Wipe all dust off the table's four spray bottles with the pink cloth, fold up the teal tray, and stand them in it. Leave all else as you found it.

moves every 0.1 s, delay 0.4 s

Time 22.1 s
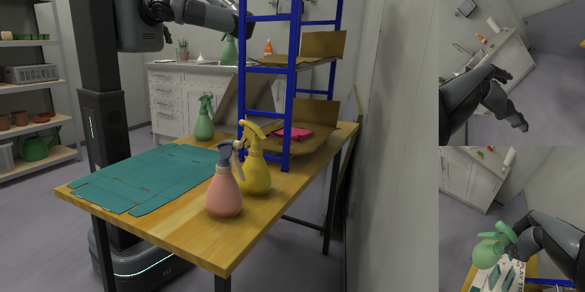C519 R512491652500600500571500570008t517530623i524557625m506553623r487556621e518489559 L411505732500600500428500430096t517513622i529394623m506393625r482393621e333516685

B434501490
B432501492
B432501491
B434501491
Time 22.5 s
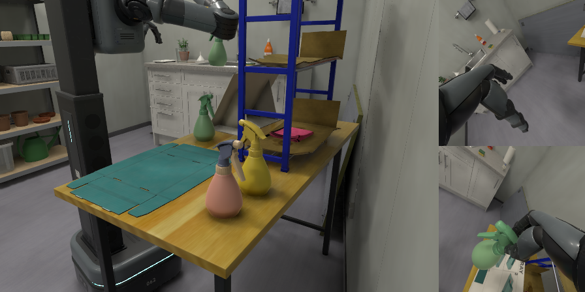C519 R494490630500600500574500568008t517530623i524557625m506553624r487556621e497489536 L396505713500600500426500433096t517513622i529394623m506393625r482393621e316516668

B438500492
B442500492
B449500493
B457500492
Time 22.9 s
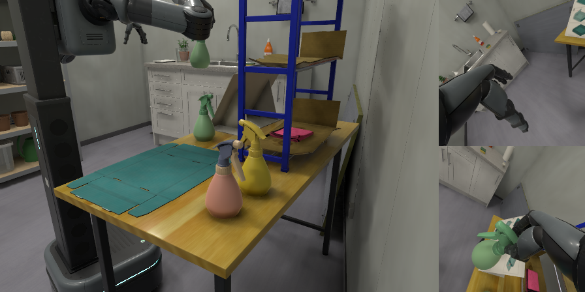C519 R476490609500600500575500566008t517530623i524557625m506553624r487556621e480489519 L380505695501600500425501434096t517513622i529394623m506393625r482393621e302516654

B466500495
B476500496
B487500498
B496500498
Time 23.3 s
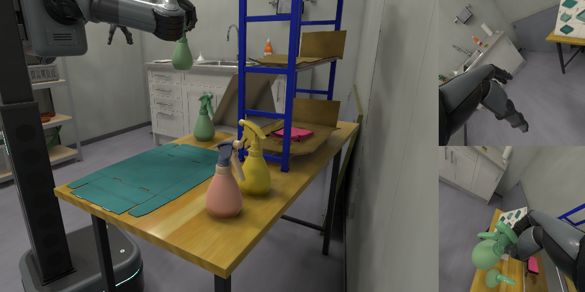C519 R457490589500600500577499564008t517530623i524557625m506553624r487556621e457489496 L363504677501600500423501436096t517513622i529394623m506393625r482393621e282516636

B502500492
B503500481
R501500499 B504500469
Ri498475488m500496499 L501499498 B505500458
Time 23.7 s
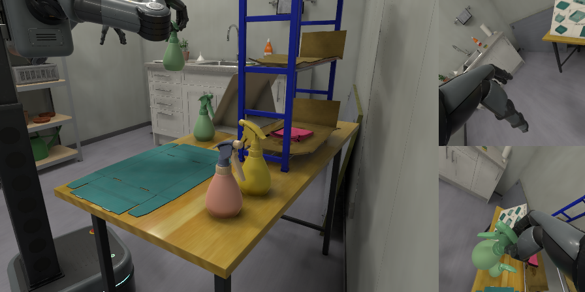C519 R452490583501600500577499563008t517530623i524557625m506553624r487556621e451489491 L359504673501600500422501437096t517513622i529394623m506393625r482393621e278516632

B506500449
R502500499500501500500 B507500441
L502500500 B508500435
B509500429
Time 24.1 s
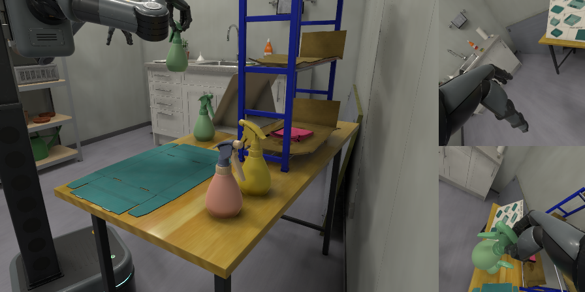C519 R458490575500600500582500557008t517530623i524557625m506553624r487556621e449489482 L372505671501600500418501443096t517513622i529394623m506393625r482393621e288516637

R500500499 B509499424
B509499420
B509499419
R499499499 B510499419
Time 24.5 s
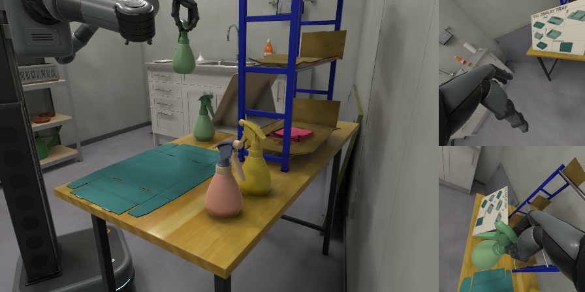C519 R468490552500600500592500540008t517530623i524557625m506552624r487556621e441489462 L402505663501600500408500460096t517513622i529394623m506393625r482393621e312516645

B510499420
B509499424
B508499429
B508499433
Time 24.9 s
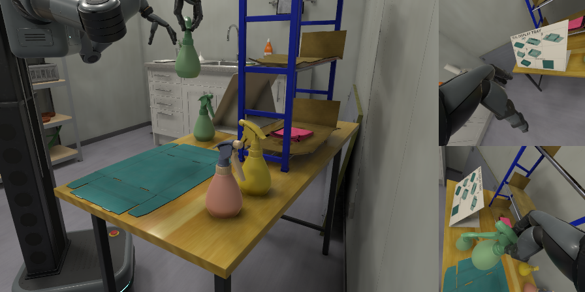C519 R472490524500600500598500520008t517530623i524557625m506552624r487556621e429489445 L431505646501600500402501480096t517513622i529394623m506393625r482393621e336516648

B507499441
B506500449
R500500501 L499500501 B505500459
B504500468
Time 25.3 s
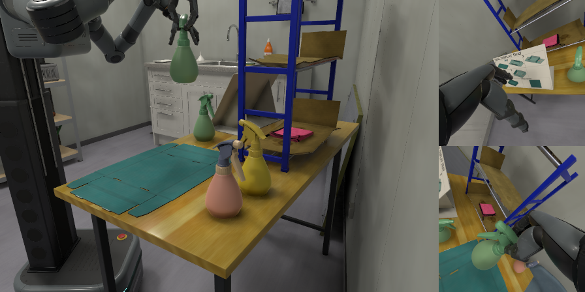C519 R471490494500600500600500497008t517530623i524557625m506552624r487556621e411489427 L459505623500600500400500503096t517513622i529394623m506393625r482393621e366516646

B503500478
R500499502 L499500501 B501500489
L499500502
B500500499
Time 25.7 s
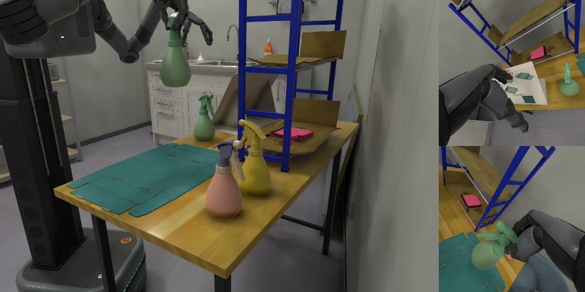C519 R467490475500600500598500483008t517530623i524557625m506552624r487556621e396489417 L473505605500600500401500517096t517513622i529394623m506393625r482393621e387516640

B501500497
R500500500 B501500495
B501500492
B501500490
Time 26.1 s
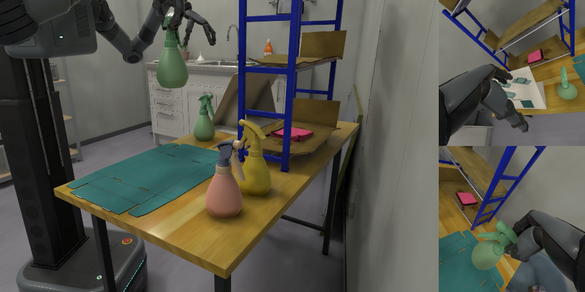C519 R465490472500600500598500479008t517530623i524557625m506552624r487556621e392489415 L475505601501600500402501520096t517513622i529394623m506393625r482393621e392516638

B501500489
B501500489
B501500488
B502500486
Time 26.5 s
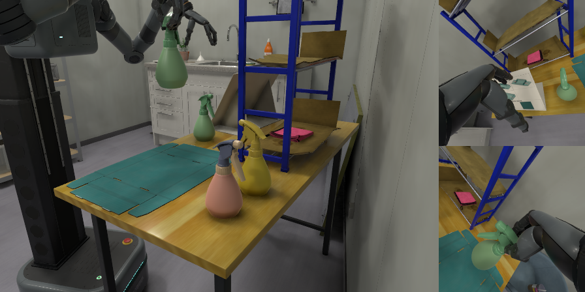C519 R465490469500600500597500478008t517530623i524557625m506552624r487556621e390489414 L477505598500600500402501522096t517513622i529394623m506393625r482393621e394516637

B502500485
B502500484
Rt503532486i498474487 B502500483
B502500483
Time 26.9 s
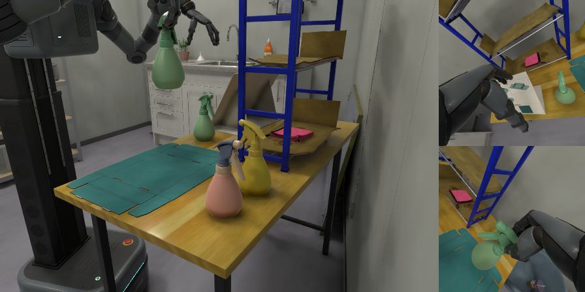C519 R463490466500600500597500475008t517530623i524557625m506552624r487556621e387489413 L479505594501600500403501525096t517513622i529394623m506393625r482393621e397516636

B502500483
B502500483
B502500482
B502500482
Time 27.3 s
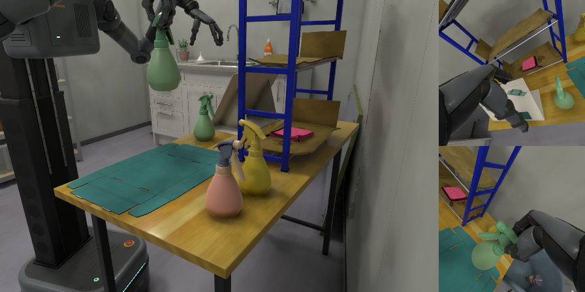C519 R460490459500600500595500469008t517530623i524557625m506552624r487556621e381489410 L483505586500600500405501530096t517513622i529394623m506393625r482393621e404516632

B502500482
B502500483
B502500484
B502500485
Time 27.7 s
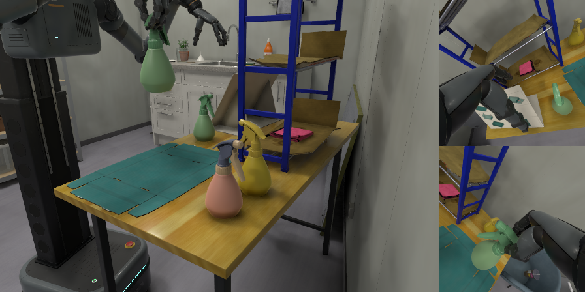C519 R457490454500600500594500465008t517530623i524557625m506552624r487556621e377489408 L487505580500600500406501535096t517513622i529394623m506393625r482393621e409516630

B502500485
B502500486
B501500488
B501500489
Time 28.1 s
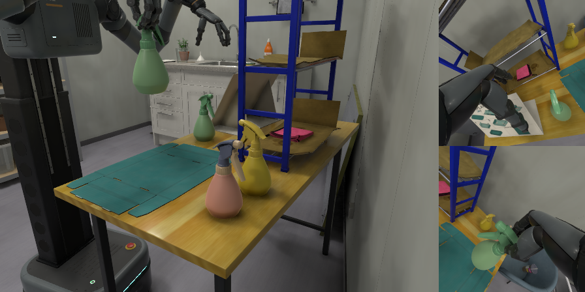C519 R454490448500600500592500460008t517530623i524557625m506552624r487556621e371489407 L490505572500600500408501539096t517513622i529394623m506393625r482393621e415516626

B501500491
B501500492
B501500494
B501500495
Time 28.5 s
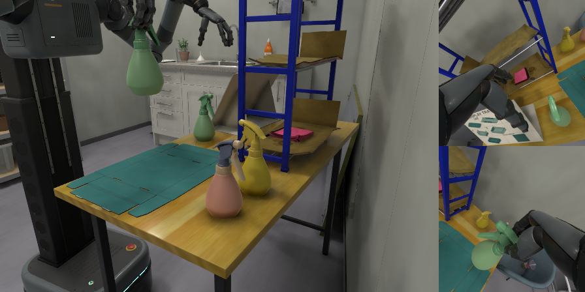C519 R451490443500600500590500457008t517530623i524557625m506552624r487556621e367489406 L492505566500600500410501543096t517513622i529394623m506393625r482393621e419516623

B500500496
hold
hold
hold
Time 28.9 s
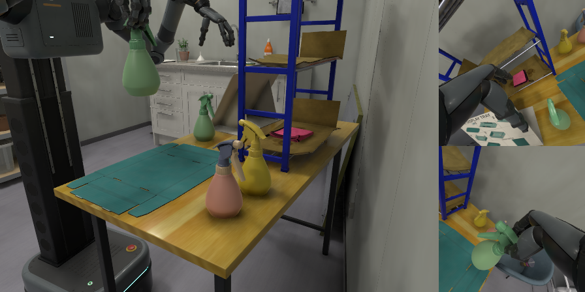C519 R450490441500600500589500454008t517530623i524557625m506552624r487556621e364489405 L493505562500600500411501545096t517513622i529394623m506393625r482393621e422516621

B501500499
hold
B500500497
B500500496
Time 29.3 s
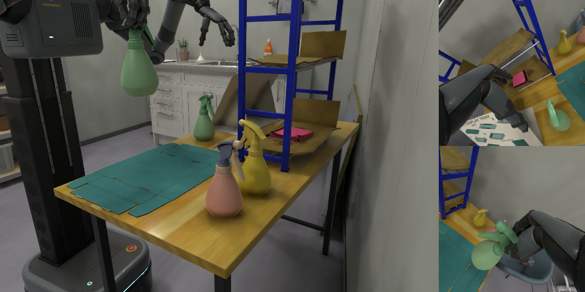C519 R449490440500600500589500454008t517530623i524557625m506552624r487556621e363489405 L493505562500600500411501546096t517513622i529394623m506393625r482393621e423516620

B500500495
B501500495
B501500495
B501500494
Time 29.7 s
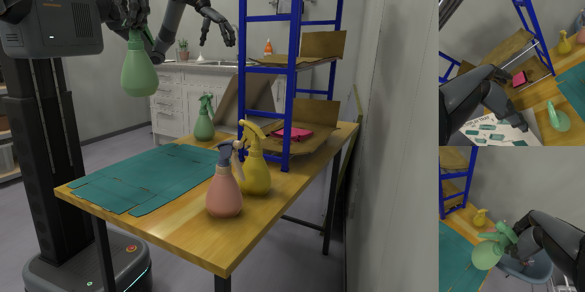C519 R449490439500600500588500453008t517530623i524557625m506552624r487556621e362489405 L493505561500600500411501546096t517513622i529394623m506393625r482393621e423516620

B501500494
B501500493
B500500493
B500500492
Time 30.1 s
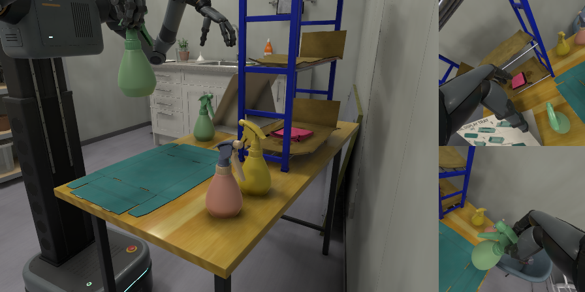C519 R448490438500600500588500452008t517530623i524557625m506552624r487556621e361489404 L494505559500600499412501547096t517513622i529394623m506393625r482393621e425516619

B501500492
B501500492
B501500492
B501500491
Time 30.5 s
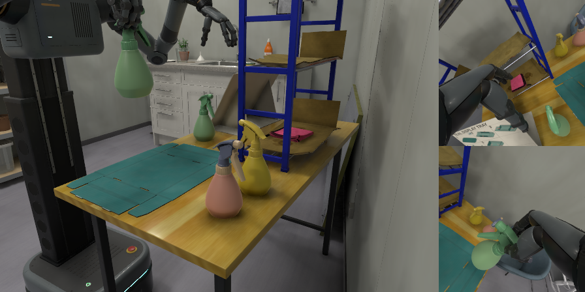C519 R446490436500600500587500450008t517530623i524557625m506552624r487556621e358489404 L495505555500600499413501549096t517513622i529394623m506393625r482393621e427516617

B501500491
B501500491
B501500491
B501500491
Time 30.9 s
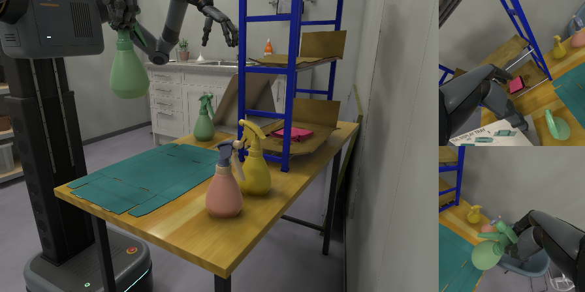C519 R444490433500600500585500448008t517530623i524557625m506552624r487556621e355489404 L496505551500600499414501552096t517513622i529394623m506393625r482393621e430516614

B501500491
B502500491
B502500491
Ri498473486m500497498 B501500491
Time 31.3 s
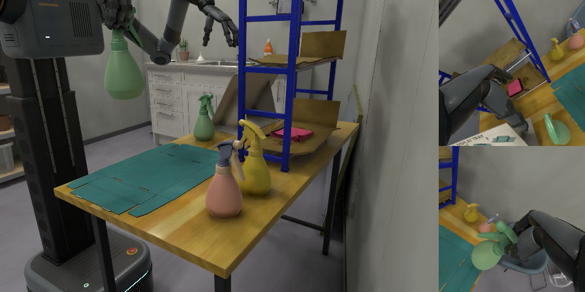C519 R441490430500600500584500446008t517530623i524557625m506552624r487556621e352489403 L497505547500600499416501554096t517513622i529394623m506393625r482393621e432516612

B501500492
B501500492
B501500492
B500500492
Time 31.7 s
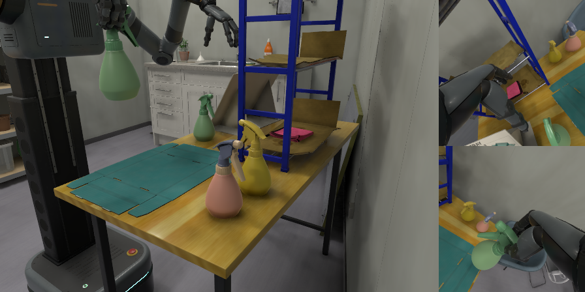C519 R439490427500600500582500443008t517530623i524557625m506552624r487556621e349489403 L498505543500600500417501556096t517513622i529394623m506393625r482393621e435516609

B501500493
B501500494
B501500494
B500500495
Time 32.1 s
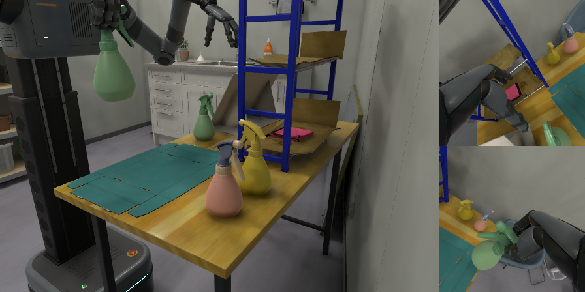C519 R437490425500600500581500442008t517530623i524557625m506553624r487556621e347489403 L498505539500600499418501558096t517513622i529394623m506393625r482393621e437516608

B500500495
B501500496
B501500496
B500500497
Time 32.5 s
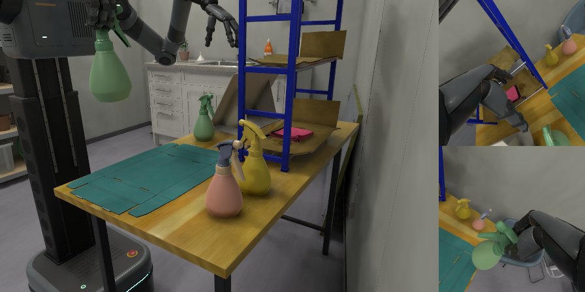C519 R435490423500600500580500440008t517530623i524557625m506553624r487556621e345489403 L499505536500600499420501560096t517513622i529394623m506393625r482393621e439516605

B500500497
hold
B500500498
hold
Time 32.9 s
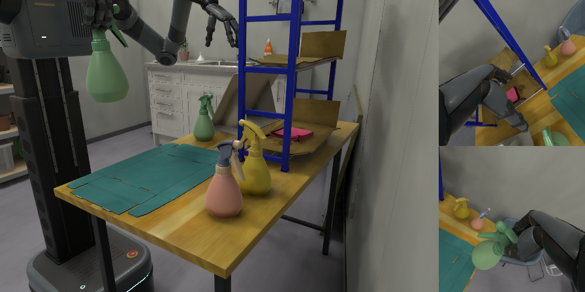C519 R434490422500600500579500439008t517530623i524557625m506553624r487556621e344489403 L499505535500600499420501560096t517513622i529394623m506393625r482393621e440516604

hold
Rt503532487m500498499
hold
hold
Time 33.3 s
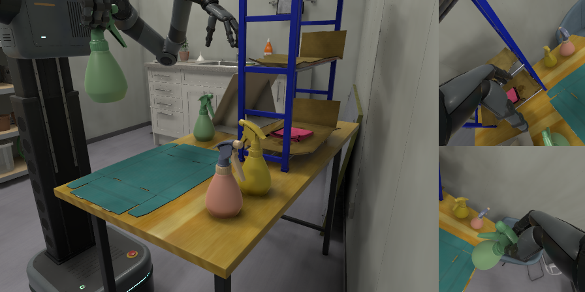C519 R434490422500600500579500439008t517530623i524557625m506553624r487556621e343489403 L499505534500600499421501561096t517513622i529394623m506393625r482393621e440516604

R507503495507497503500e500492498 L499505502504506501500t500497501i500503501m500504500r500504500
R515508489515494506500e503491498 L497512504509512503500t500491502i499509501m500509500r501510500
R523515481521492506500e508500501 L496520506513519505500t500489501i499511501m500512500r501512500e503483512
R527523475523490505500 L496524508516524506500t500489501i499512500m500512500r501512500e504475519
R526530471516490500500 L495527508516527505500t500489500i499510500m500511500r501510500
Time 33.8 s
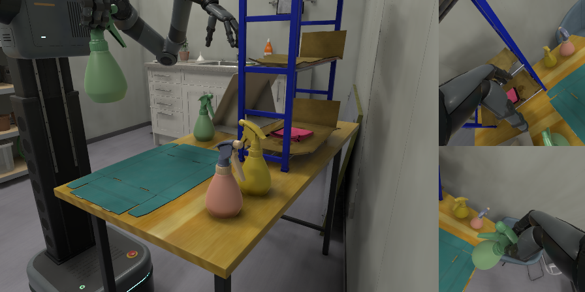C519 R434490422499600501579501439008t517530623i524557625m506553624r487557621e343488402 L499505534500600500421500562096t517513622i529394624m506393625r482393621e440516604

R525534470508491496500 L493528507514529504500t500491501i500505501m500503500r501506500
R529533477503491496500e517516509 L492528506511531504500t500499500i500501500m500501500r500501500
R534530485501491497500 L491528506508531503500t500500499m500501500r500501500
R534535488499490498500 L492528505503532502500t500487500i500507500m500505500r500501500
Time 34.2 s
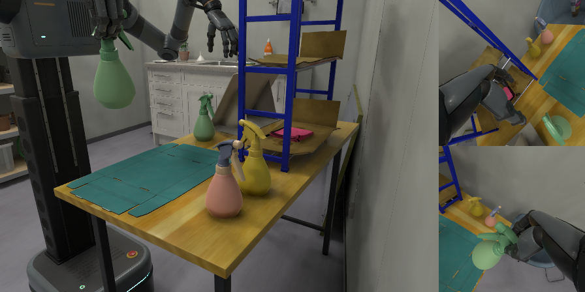C519 R444498414488595529585524454008t516530623i524557625m506553624r487557621e347490404 L497514537497598521444480580076t517500624i528408625m506407625r483408621e442508610

R530541486497490498500 L492527506500532503500t500501500i500501500m500502500
R523547486496491497500 L490524508497532504500t500495500i500503500m500502500r500501500
R517550487494491495500 L488521512494533505500t500505499i500498499m500499500
R512552489486492492500 L487516516491532507500m500499500
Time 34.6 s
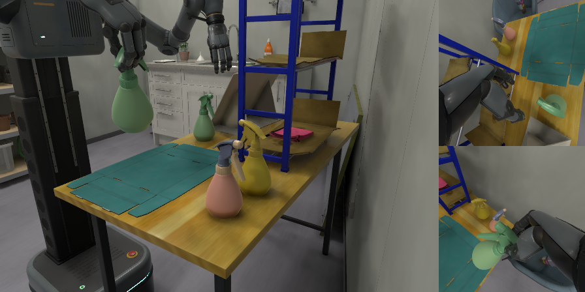C519 R457511405488594532592523468008t516530623i524557625m506553624r487557621e357494407 L494526540506593536486465593068t517495624i527411625m506410625r484411621e440506612

R509552494478494489500 L486512522490530509500m500499500e489499509
R506550499477495490500 L485508527490529511500m500501500e493483516
R503546501481496491500 L485505529490527512500m500501500e497471519
R502536502489498494500 L487503525491522511500e500471515
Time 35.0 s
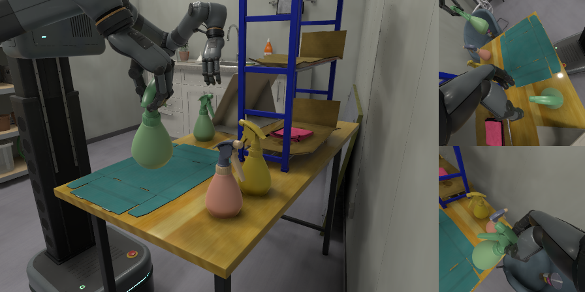C519 R467532399489597523597516480008t516530623i524557625m506553624r487557621e361500412 L490536544515596524534472590062t517491624i527414625m506413625r484412621e435509615

R501526502 L491502518494516508500e502479509
R501516500 L496500510497509505500e502488504
R499510499499500500500 L499500503
R499505499
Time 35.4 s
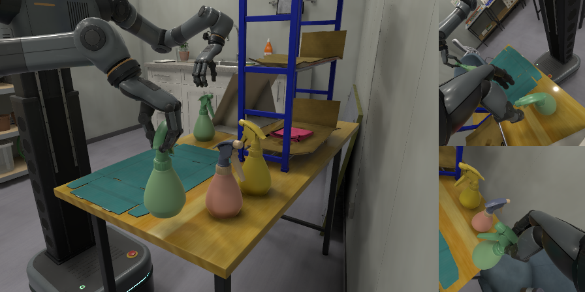C519 R470550397500600496599499484008t516530623i524556625m506553624r487557621e356508414 L484540553508600506568490573064t517494623i527413624m506413625r484412621e432502620

R499504500
R500502501
hold
Rt505533487m500499500 L500500500
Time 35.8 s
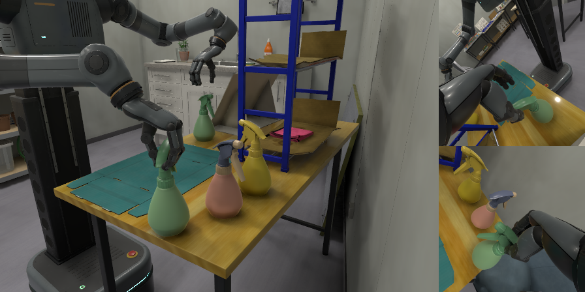C519 R470558397502600493599497484008t516530623i524556625m506553624r487557621e355511416 L481540558500600499579500562064t517494623i527413624m506413625r484412621e433497622

hold
R500500500
hold
hold
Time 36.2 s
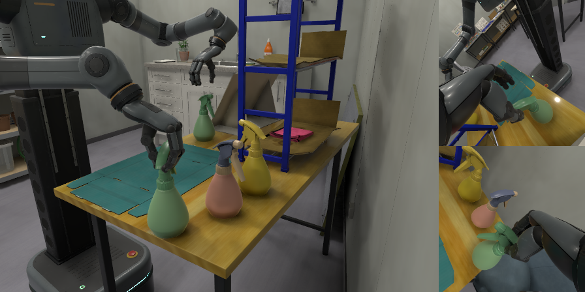C519 R470559397502600492599497484008t516530623i524556625m506553624r487557621e356512416 L481540558500600500579500562064t517494623i527413624m506413625r484412621e433497622

hold
R500500500
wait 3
Rt505532487i498476488
Rt502516496i499487495r500497499
Rt500499500i500499500m500501500r500501500
Ri500501500
Rt500499500i500502500m500502500r500502500
Rt500499499i500502499m500503500r500502500
Rt500497499i500503499m500504500r500503500
Rt500493500i501510500m500510500r499509500
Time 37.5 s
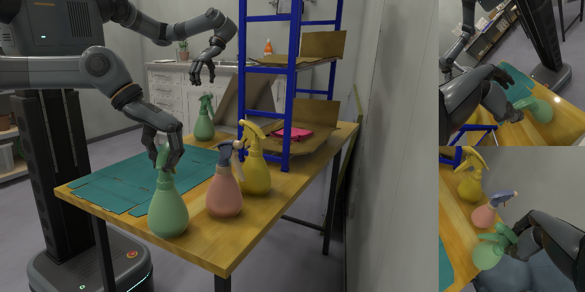C519 R470559397502600492599497484010t517529624i524557625m506553624r487557621e356511416 L481540558500600500579500562064t517494623i527413624m506413625r484412621e433497622

Rt500489500i501514500m500514500r499512500
Rt500492500i501512500m500514500
Rt500497501m500511501r499508500
Rt500501500
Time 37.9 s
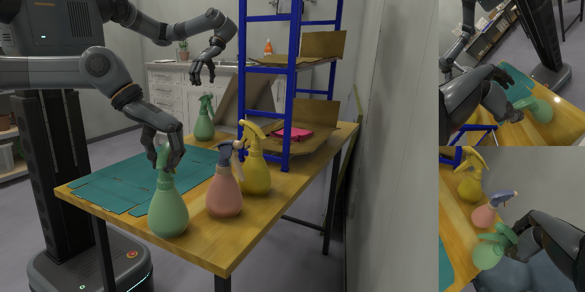C519 R470559397502600492599497484015t516527623i525560625m506556624r486560621e356512416 L481540558500600500579500562064t517494623i527413624m506413625r484412621e433497622

hold
Rm500501500
hold
R499498500
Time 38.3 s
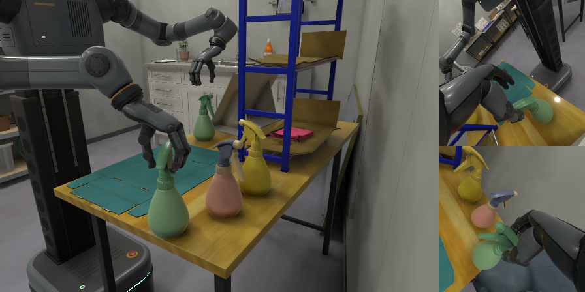C519 R470559397502600492599497484039t516517623i526574625m506572624r485572621e356512416 L481540558500600500579500562064t517494623i527413624m506413625r484412621e433497622

R499494500
R499487499
R500478499
R500473500
R500471500
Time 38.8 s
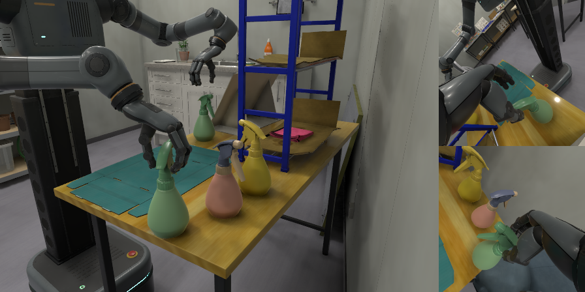C519 R470558397502600492599497484039t517519623i526575625m506575625r485575621e355511416 L481540558500600500579500562064t517494623i527413624m506413625r484412621e433497622

R500478500
hold
hold
R500500500
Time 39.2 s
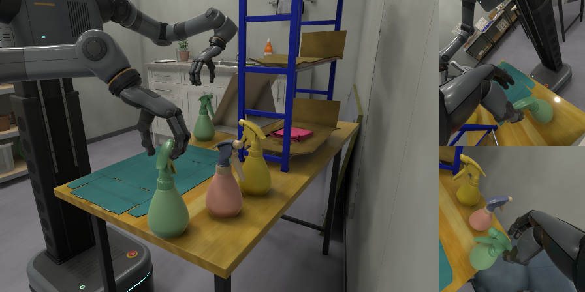C519 R470550397502600492599496484039t517519623i526575625m506575625r485575621e355509414 L481540558500600500579500562064t517494623i527413624m506413625r484412621e433497622

hold
L500502500t500495500i500505500m500503500r500503500
L500512500500502500500t500494500i499506500m500505500r500505500
L501522500500504500500t500494500i499506500m500505500
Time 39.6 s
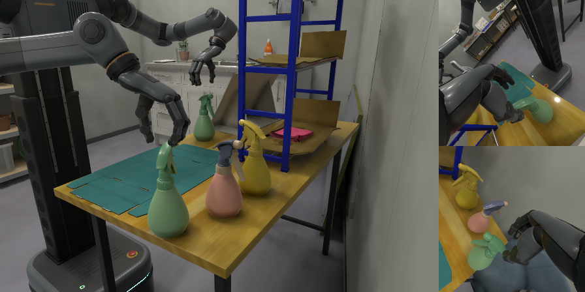C519 R470545397502600492599497484039t517519623i526575625m506575625r485575621e355507413 L481540558500600500579500562064t517494623i527413624m506413625r484412621e433497622

L501529500t500495500i499505500m500505500r500505500
L501530500t500496500i499505500m500505500r500505500
L500528501t500496500i500505500m500505500r500505500
L500523501t500496500i500505500m500505500r500505500
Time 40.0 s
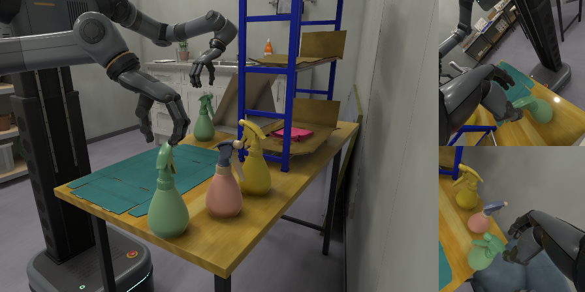C519 R470545397502600492599497484039t517519623i526575625m506575625r485575621e355507413 L481545558500600500580500559054t517489623i527418624m506417625r484417621e433498622

L499517500t500496500i500504500m500505500r500505500
L500511500t500497500i500504500m500505500r500505500
L500505500t500497500i500504500m500505500r500505500
L500501500t500497500i500504500m500505500r500505500
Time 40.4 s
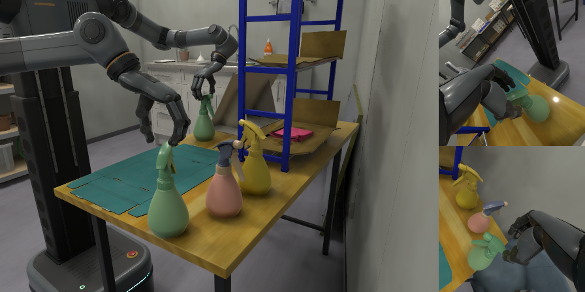C519 R470545397502600492599497484039t517519623i526575625m506575625r485575621e355507413 L481556558500600500581501559045t517484623i526424624m506422625r485422621e433501620

Lt500496500i500504500m500505500r500505500
Lt500496500i500504500m500505500r500505500
Lt500496500i500503500m500505500r500505500
Lt500496500i500504500m500505500r500505500
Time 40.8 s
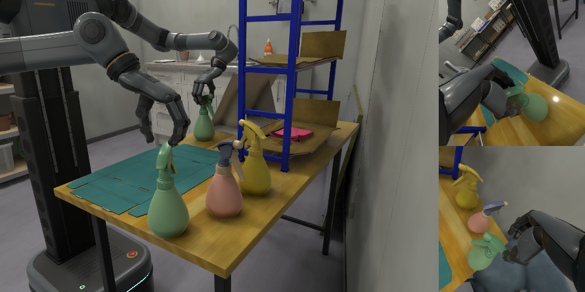C519 R470545397502600492599497484039t517519623i526575625m506575625r485575621e355507413 L482560558500600500581500559035t517481623i526429624m506429625r485428621e433503620

Lt500496500m500505500r500505500
Lt500496500i500504500m500505500r500505500
Lt500496500i500504500m500500499r500505500
Lt500496500i500504500r500505500
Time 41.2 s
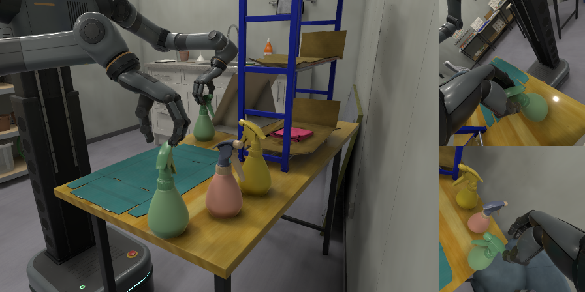C519 R470545397502600492599497484039t517519623i526575625m506575625r485575621e355507413 L482560558500600500581500559025t517476623i525434624m506435625r486435621e433503620

Lt500496500i500504500m500498500r500505500
Lt500496500i500499500r500506500
Lt500493498i500503499m500501500r500501499
Lt502480493i499511496m500506498r500499500
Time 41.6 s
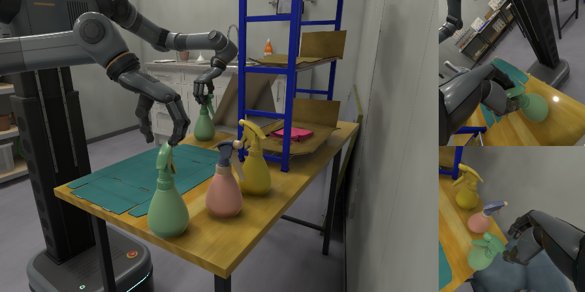C519 R470545397502600492599497484039t517519623i526575625m506575625r485575621e355507413 L481560558500600500581500559017t517472623i525438624m506438624r486440621e433503620

Lt503469486i498519492m500509496
Lt503472488r500503498
R498499500 L500497499t502479492i499516494m500505498r500506498
R494496502500502501500 L500487500
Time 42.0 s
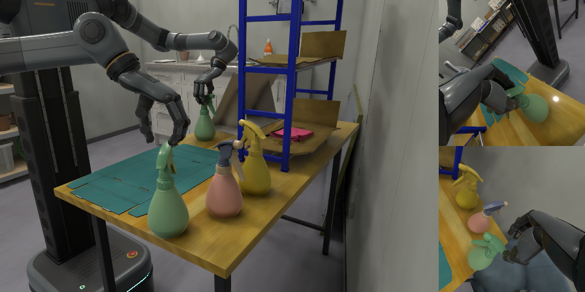C519 R470545397502600492599497484039t517519623i526575625m506575625r485575621e355507413 L482560558500600500581500559013t517468623i525438625m506438624r486443621e433503620

R490492503500504502500 L499478498t503479492r500504498
R486488505500505502500 L495476491499499500500r500504498
R483485506501506503500 L490479480497497500500t503477491i499517494m500505498
R480483507501507504500 L484489466496496499500t503474489i498519493m500506498
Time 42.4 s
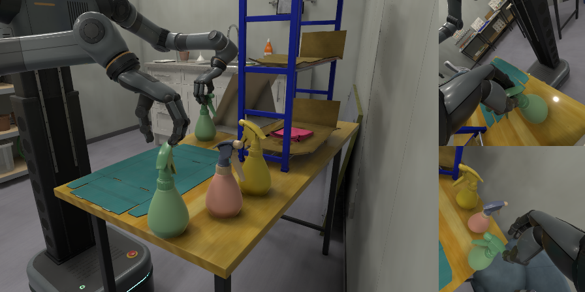C519 R469545397502600492599497484039t517519623i526575625m506575625r485575621e355507413 L482560558500600499581500559011t517466623i525439624m506439623r487443621e433503620

R478482508501507504500 L479499456495495499500t504471487i498521492m500507497
R477482508500508505500 L478504453494494499500t504469486i498521491m500508497e498513494
R477481508500508505500 L478505453493494499500e498513493
R477481508501508505500 L479506454493494499500
